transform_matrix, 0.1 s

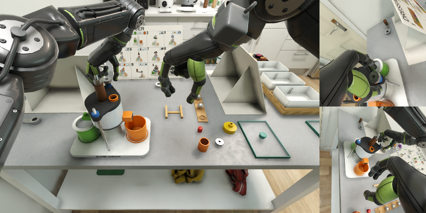R 385 -45 1128, 0 0 -100, 58 82 0, 35, tips 15 22 125, 24 72 126, 7 72 125, -10 40 66, -22 39 60. L 582 184 1045, -1 0 -100, 31 -95 0, 40, tips 15 -20 124, 24 -74 126, 7 -74 125, -10 -40 66, -22 -39 60. Base. Head 0 41. Camera 107 0 1337, 75 0 -66, 0 -100 0
right matrix: -0.818 0.576 0.004 0.385 0.576 0.818 -0.001 -0.045 -0.004 0.001 -1.000 1.128; gripper: 0.035; thumb: 0.015 0.022 0.125; index: 0.024 0.072 0.126; middle: 0.007 0.072 0.125; ring: -0.010 0.040 0.066; little: -0.022 0.039 0.060
left matrix: 0.952 0.306 -0.007 0.582 0.306 -0.952 -0.004 0.184 -0.008 0.001 -1.000 1.045; gripper: 0.040; thumb: 0.015 -0.020 0.124; index: 0.024 -0.074 0.126; middle: 0.007 -0.074 0.125; ring: -0.010 -0.040 0.066; little: -0.022 -0.039 0.060
base: 0.000 0.000 0.000
head: 0.000 0.722

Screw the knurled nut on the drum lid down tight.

right matrix: -0.818 0.575 0.005 0.386 0.575 0.818 -0.002 -0.045 -0.005 0.001 -1.000 1.129; middle: 0.007 0.071 0.125; ring: -0.010 0.041 0.066; little: -0.021 0.040 0.059
left matrix: 0.911 0.413 -0.008 0.582 0.413 -0.911 -0.004 0.183 -0.009 0.000 -1.000 1.046; thumb: 0.015 -0.019 0.124; index: 0.024 -0.075 0.126; middle: 0.006 -0.075 0.125; little: -0.021 -0.039 0.060
head: -0.002 0.723
